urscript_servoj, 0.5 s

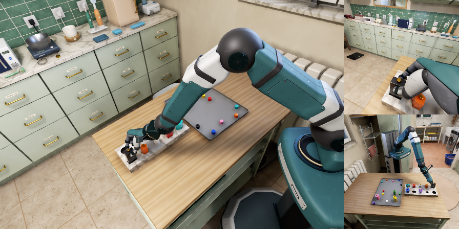R joints 13 47 103 -17 46, 699 -133 851, 39 37 -84, 67 -75 -2, 8, tips 15 30 124, 16 62 126, 6 44 66. Torso joints 620. Base. Camera 438 335 1550, 9 -69 -72, -100 -4 -9
servoj([0.2283, 0.8215, 1.7916, -0.2968, 0.8047])
rq_move(233)
set_thumb([0.015, 0.030, 0.124])
set_index([0.016, 0.062, 0.126])
set_middle([0.006, 0.044, 0.066])
set_torso([0.620])
set_base([0.000, 0.000, 0.0000])

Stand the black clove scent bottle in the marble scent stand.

servoj([0.2310, 0.8660, 1.7845, -0.3366, 0.8458])
rq_move(255)
set_thumb([0.015, 0.035, 0.123])
set_index([0.016, 0.058, 0.124])
set_base([0.000, 0.000, -0.0003])
